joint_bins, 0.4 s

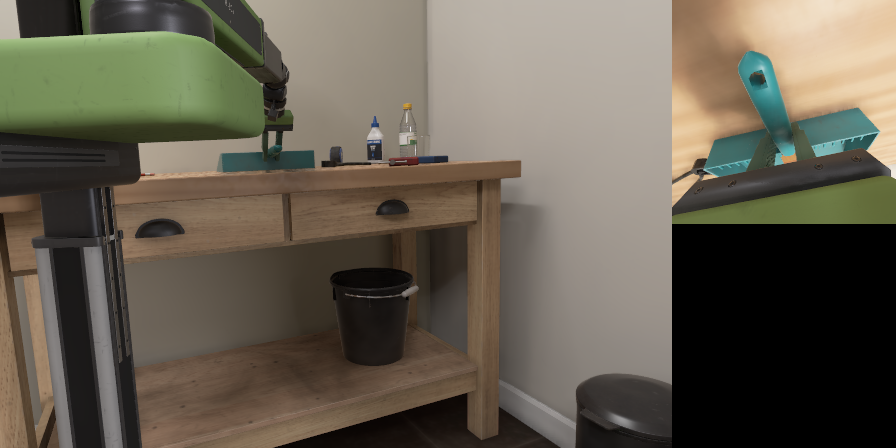R joints -87 202 14 -61 -27, 36 857 1043, -18 48 -86, -94 -35 1, 26. Torso joints 769. Camera 290 -577 1031, -4 99 -14, 100 4 -4

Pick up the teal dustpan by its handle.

128 125 130 130 127 0 158
